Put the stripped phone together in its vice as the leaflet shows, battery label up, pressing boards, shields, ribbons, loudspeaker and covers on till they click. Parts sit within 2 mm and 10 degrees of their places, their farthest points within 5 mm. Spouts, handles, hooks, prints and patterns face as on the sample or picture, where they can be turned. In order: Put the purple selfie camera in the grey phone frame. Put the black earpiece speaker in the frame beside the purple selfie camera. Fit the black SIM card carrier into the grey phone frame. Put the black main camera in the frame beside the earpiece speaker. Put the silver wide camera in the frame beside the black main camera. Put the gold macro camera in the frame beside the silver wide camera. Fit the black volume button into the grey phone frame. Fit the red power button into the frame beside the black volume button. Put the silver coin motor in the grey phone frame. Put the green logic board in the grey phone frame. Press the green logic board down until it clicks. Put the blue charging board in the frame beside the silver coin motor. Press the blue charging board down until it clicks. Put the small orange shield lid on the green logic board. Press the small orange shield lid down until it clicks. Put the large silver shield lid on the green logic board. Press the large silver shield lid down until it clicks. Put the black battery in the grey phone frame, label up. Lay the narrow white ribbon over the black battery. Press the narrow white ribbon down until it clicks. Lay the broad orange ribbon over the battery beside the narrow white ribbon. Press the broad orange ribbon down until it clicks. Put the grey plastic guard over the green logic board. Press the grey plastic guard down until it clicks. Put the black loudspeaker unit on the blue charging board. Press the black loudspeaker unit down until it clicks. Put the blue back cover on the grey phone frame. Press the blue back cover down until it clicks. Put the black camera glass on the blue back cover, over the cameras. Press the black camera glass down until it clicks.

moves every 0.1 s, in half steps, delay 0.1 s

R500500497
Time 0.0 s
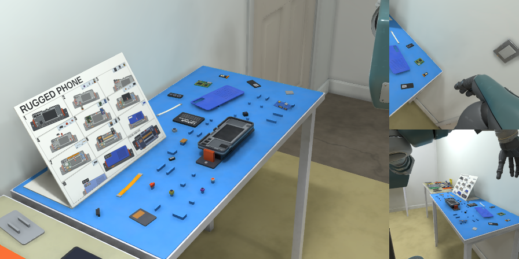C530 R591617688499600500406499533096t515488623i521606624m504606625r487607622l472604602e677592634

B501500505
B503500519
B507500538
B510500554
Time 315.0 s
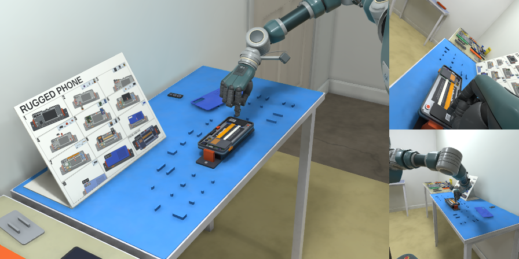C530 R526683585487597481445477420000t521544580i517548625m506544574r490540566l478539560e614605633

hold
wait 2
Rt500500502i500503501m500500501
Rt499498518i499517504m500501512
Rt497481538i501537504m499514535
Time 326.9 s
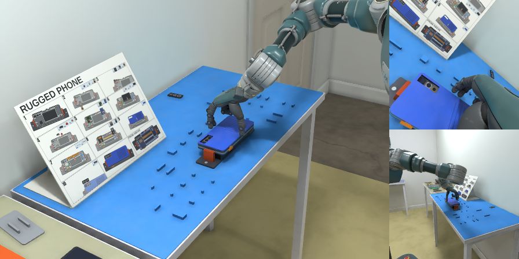C530 R517685568498600501417498555082t515498624i524594626m506594625r490541565l478539559e584622623

R505476497503500505500
R508482497509500513500
R509492496512500521500
R510502493512498524500
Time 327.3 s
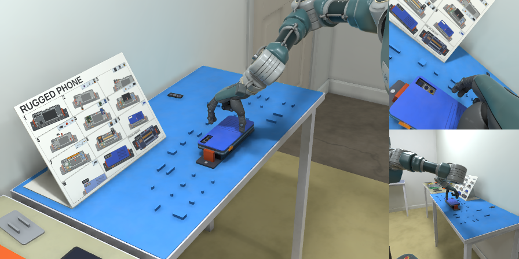C530 R518682568494600504417493555080t515499624i524594626m506594625r490541566l479539559e584622623

R510504493511500522500
R507504495506500513500
hold
hold
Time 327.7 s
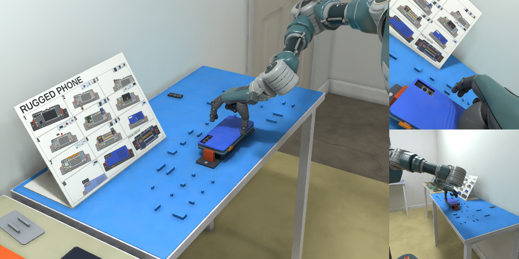C530 R519682567480597510419478554080t515499624i524594626m506594625r490541566l479539559e585625622

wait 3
R502502499
hold
R502502499
hold
hold
Rt505503501i500503499
Rt530519500i501516495m500509500r500499507l500500501
Rt553546488i502530487m499526498r499507532l500499513
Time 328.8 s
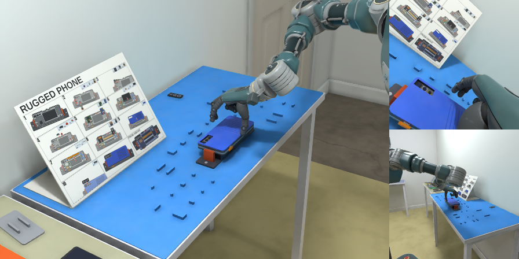C530 R519682567480597510419478554080t516500625i524595625m506594625r490541566l479539559e585624622

Rt550569469i502538479m498541490r494547552l492520540
Rt518578455i502531478m498542482r494592531l483563537
Rt488562460m499530480r494589500l478578512
Rl488556489
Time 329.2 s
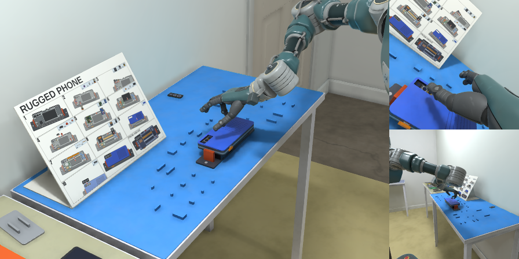C530 R519682567480597510419478554052t577569596i526636605m505637616r485588621l471562601e585624622

Rt489510494i499499502m500505496l498516491
Rt496494506i493477519m499484512r500495503l501503497
Rt494479513i490445529m499429520r502456517l502482509
Rt484466513i493421521m501400487r506414497l511442504
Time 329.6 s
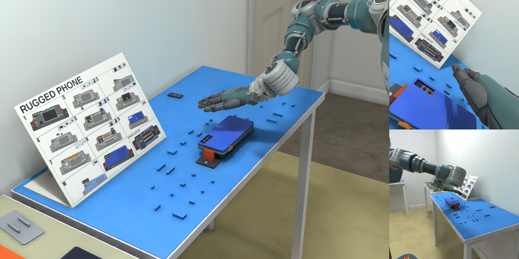C530 R519682567480597510419478554026t559601576i524636606m504647608r483637605l460615593e585624622

Rt472458503i498432506m502420458r507416460l516427477
Rt471462495i500461497m503466457r504453447l512450460
Rt481477494m501493480l508483466
Rt490489496i500495499m500498493l503499485
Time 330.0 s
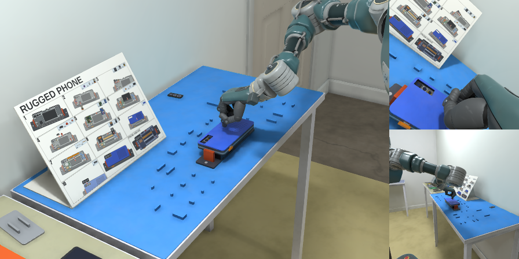C530 R519682567480597511419478554000t532556586i517553626m506545583r490541578l475540576e585624622

Rm500500495l501500494
R502506499t497498498
R500518497501500502500t499499498
R500524497
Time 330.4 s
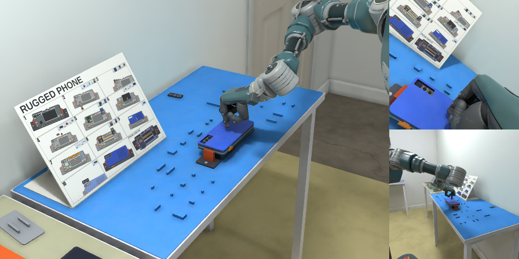C530 R519682567480597510419478554000t522545582i517548624m506544575r490540567l477539560e585625622

R502524499
R503522498
R503528498
R503536498500500497500
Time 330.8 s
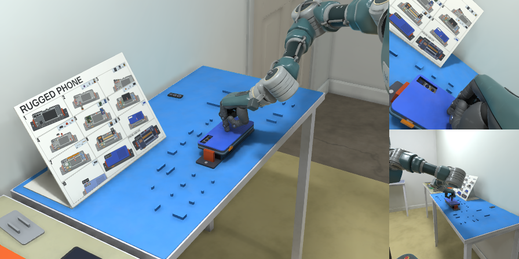C530 R518686567478597511419476554000t521544580i517547624m506544574r490540567l477539560e585626622

R505540497
R505542497
hold
hold
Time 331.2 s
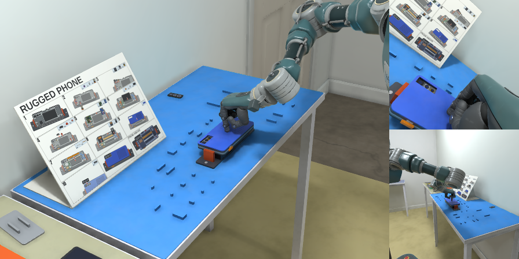C530 R518686567476596511420474554000t521544580i517547624m506544574r490540567l477539560e585627622

hold
R505530497
R505510497e496492501
R503492498
R500478497i500501500
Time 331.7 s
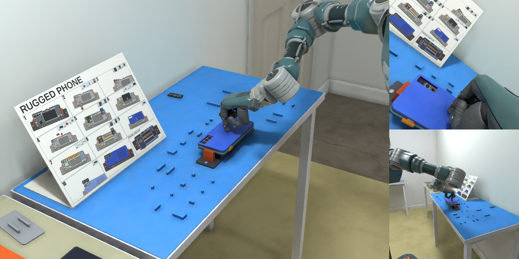C530 R519686567479597511419476554000t521544580i517549625m506544574r490540567l477539560e585626622

R500474497i500499500
Ri500499500
R502496499
hold
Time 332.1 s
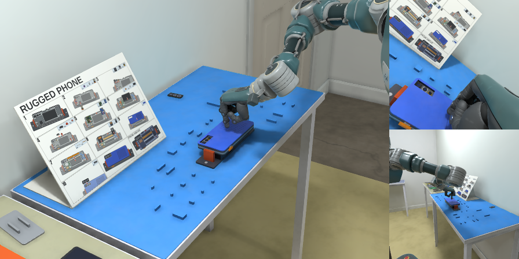C530 R519682567480597511419477554000t521544580i517548625m506544574r490540567l477539560e584625622

hold
B501497500
B502489500
B504479499
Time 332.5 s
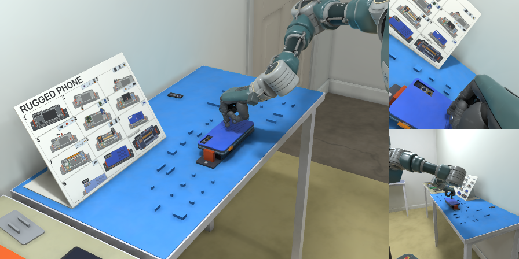C530 R519682568480597511419477554000t521544580i517547624m506544574r490540567l477539560e584624623

B506469499
B508462499
B510456499
B510454499
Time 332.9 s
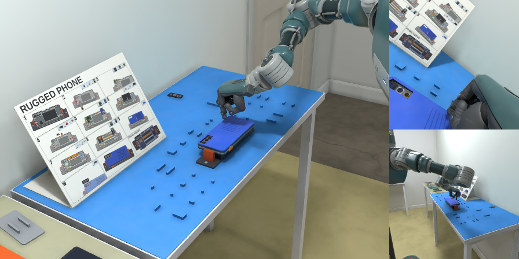C530 R517682582480597511419477554000t521544580i517547624m506544574r490540567l477539560e583624634

B510454499
B509458499
B508463499
B506471499
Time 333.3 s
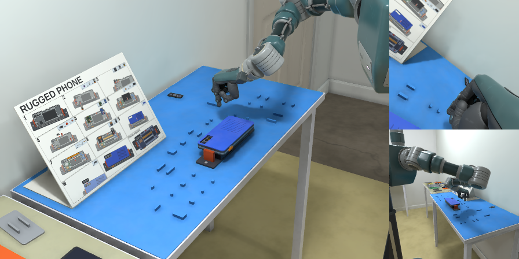C530 R514682602480597511419477554000t521544580i517547624m506544574r490540567l477539560e580624654

B504481500
B502492500
hold
hold
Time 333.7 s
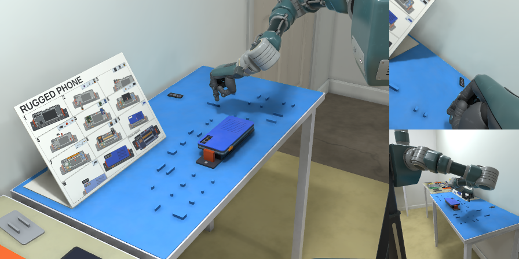C530 R513682609480597511419477554000t521544580i517547624m506544574r490540567l477539560e579625663

hold
hold
hold
hold
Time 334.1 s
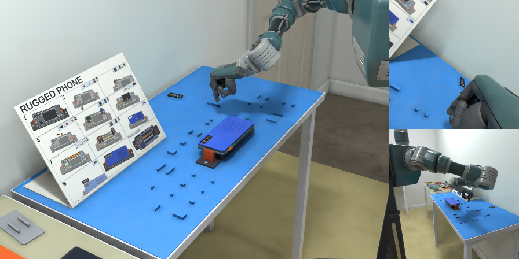C530 R513682608480597511419477554000t521544580i517547624m506544574r490540567l477539560e579624663

Ri500501500
Rt499500505i499506502
Rt498494525i497524505
Rt496473542i497544503l501500500
Rt495449535i499543499
Rt497453517i501534495
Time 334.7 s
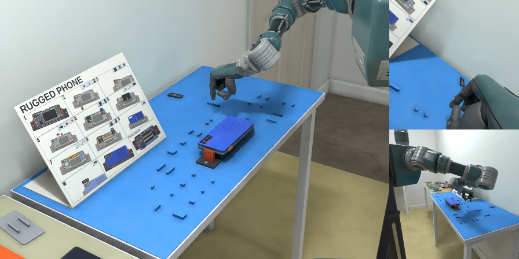C530 R513682608480597511419477554005t519538607i515572629m506544574r490540567l478539560e579624663

Rt498470502l501500500
Rt499488498
hold
R502500499t500502501i500498501
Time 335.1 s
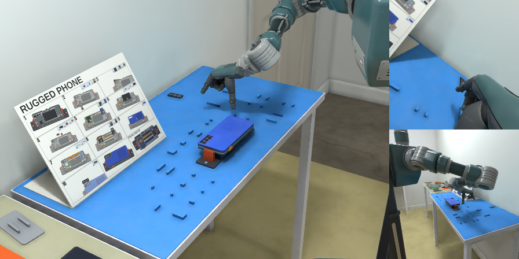C530 R513682608480597511419477554069t515489624i515603624m506544574r490540567l479539560e579624663

R493482507502492499500t500509501i499492501
R484462519500482497500t500514501i499488501
R471468535501464494500i500488496
R460486550501444492500i500489491
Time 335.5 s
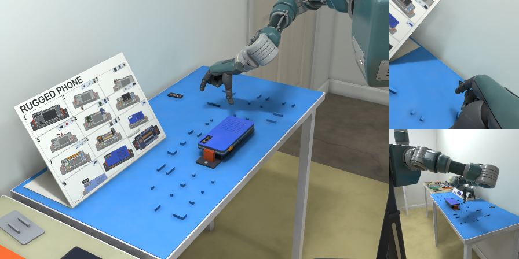C530 R511678610480597511416478549059t515496624i515595626m506544574r490540567l479539560e582621665

R454498559503434490500i501489484
R453502558504430492500t500500497i501489486
R455504551505436494500t500505493i501490492
R460502548504442495500t501511485i501491498e515472507
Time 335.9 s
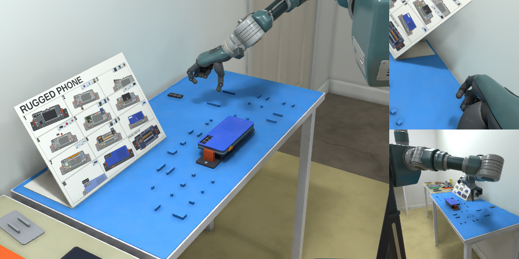C530 R502677622484598506402483508042t515504624i516578610m506544574r490540567l479539560e595611671

R464502543504448495500t501511484i501495500e500478503
R467500540504454499500t501509489i501496500e489488498
R471504535506458498500t500509495i500498500e483492497
R471502532506458498500t500505499i500498499
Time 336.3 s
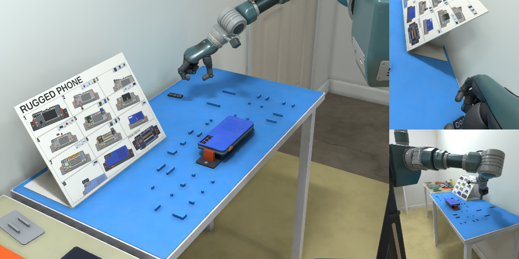C530 R494677631485599503406487470025t516517608i517570608m506544574r490540567l479539560e595607671

R470502531506456498500t500504499i501494498m500500498r500500498l500501499
R470502534506456498500t500499500i500501500m500499500r500500499l500501500
R470500534506454498500t501501499i500501500m500500501e466528487
R466508539507448500500t500502500i499503501l500500501
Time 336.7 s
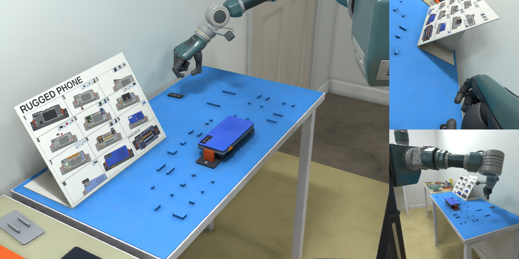C530 R487677639486599504419491442017t516523606i518566607m506544573r490541565l479539559e589607670

R460520548510440500500
R461544542508448501500t500502500
R474574528504466502500
R487588516503484500500
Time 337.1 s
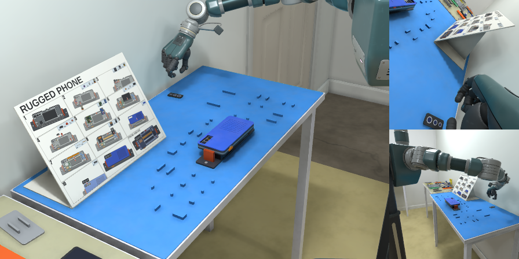C530 R479682648485599504447495416017t517525606i517569608m506544574r490540566l478539560e576616664

R494578509
R498552504
R501524502
hold
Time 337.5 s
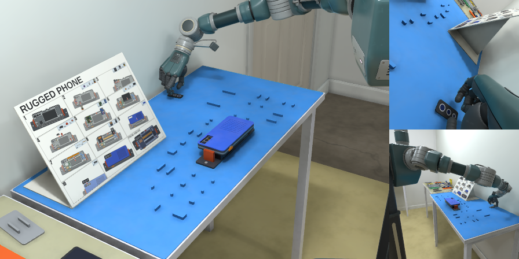C530 R477697651485599503453495412016t517525606i517569608m506544574r490540566l478539560e568625657

hold
hold
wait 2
R501498494
hold
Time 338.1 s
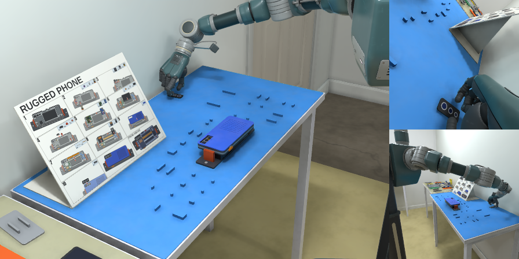C530 R477698651484599504452496412016t517525606i517569608m506544574r490540566l478539560e568625657

hold
hold
R502506499503500500500
R502512499504502502500
R503516498503502500500
